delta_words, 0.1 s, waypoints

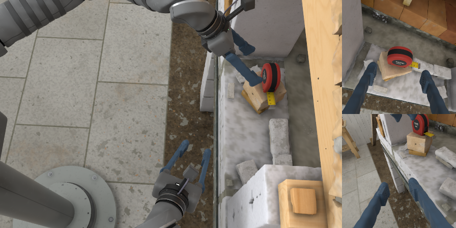R 63 830 246, 34 50 80, 92 0 -39, 42. L 207 766 459, 67 73 -15, 2 -23 -97, 92. Camera 1934, 0 92 39, 100 0 0

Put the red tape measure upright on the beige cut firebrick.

R right 0 tipaway 0 L left 49 up 5 away 3 tipaway 0
